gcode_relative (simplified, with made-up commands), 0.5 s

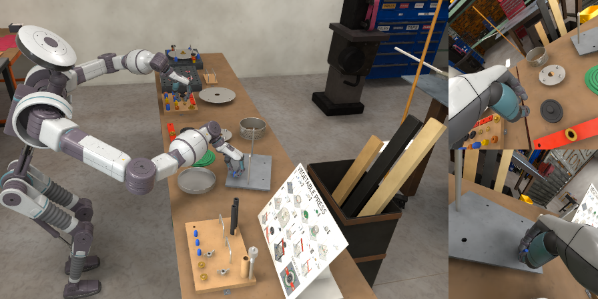R 884 -329 23, 3 -6 -100, 76 -65 6, 3, tips 21 48 152, 31 70 154, 6 72 154. L 747 222 196, 1 -1 -100, -100 0 -1, 16, tips 21 -40 153, 30 -76 154, 6 -76 154. Base. Camera 354 -1709 1107, 27 80 -54, 95 -31 3

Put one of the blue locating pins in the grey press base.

T1 G91 G1 X-0.3 Y1.0 Z15.3 A0.0 B0.0 C0.0 S0.0
T1 M100 (thumb) -3.1 -22.1 9.3
T1 M100 (index) 1.7 13.4 5.4
T1 M100 (middle) -0.7 8.4 3.3
T2 G91 G1 X0.0 Y0.0 Z0.0 A0.0 B0.0 C0.0 S15.7
